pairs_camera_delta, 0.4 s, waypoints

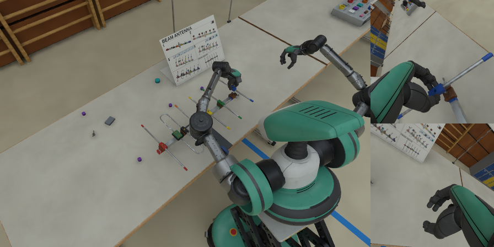R 546 -319 1356, 1 59 81, -45 -71 53, 28, tips 15 25 124, 24 68 125, 6 69 125, -10 40 66, -21 39 59. L 257 -200 1365, 2 58 81, -74 56 -38, 13, tips 15 -33 124, 23 -61 125, 7 -60 126, -10 -43 56, -22 -42 51. Base. Camera 1157, -2 -59 -81

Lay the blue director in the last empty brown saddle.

R: position x=+0 y=+0 z=+0 rotation rx=-0.1 ry=-0.3 rz=+0.0 grip=+1 thumb thumb_x=+0 thumb_y=+0 thumb_z=+0 index index_x=+0 index_y=+0 index_z=+0 middle middle_x=+0 middle_y=+0 middle_z=+0 ring ring_x=+0 ring_y=+0 ring_z=+0 little little_x=+0 little_y=+0 little_z=+0 | L: position x=+4 y=+18 z=+14 rotation rx=+0.0 ry=+1.4 rz=+1.9 grip=-12 thumb thumb_x=+0 thumb_y=-19 thumb_z=-7 index index_x=-1 index_y=+9 index_z=-3 middle middle_x=-2 middle_y=+10 middle_z=-5 ring ring_x=+0 ring_y=+0 ring_z=+0 little little_x=+0 little_y=+0 little_z=+0 | base forward=+0 left=+0 turn_left=+0.0
